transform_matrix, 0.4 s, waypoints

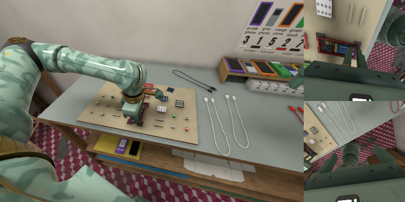R 471 -190 297, 0 0 -100, 0 -100 0, 110. L 385 218 43, 0 0 -100, -96 -28 0, 15. Base. Head 28 47. Camera 173 37 438, 60 32 -73, 47 -88 0
right matrix: 1.000 0.000 -0.001 0.471 0.000 -1.000 0.000 -0.190 -0.001 0.000 -1.000 0.297; gripper: 0.110
left matrix: 0.277 -0.961 0.001 0.385 -0.961 -0.277 -0.004 0.218 0.004 0.000 -1.000 0.043; gripper: 0.015
base: 0.000 0.000 0.000
head: 0.489 0.819

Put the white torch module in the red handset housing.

left matrix: 0.277 -0.961 0.001 0.382 -0.961 -0.277 -0.003 0.378 0.003 0.000 -1.000 0.052
head: 0.488 0.818
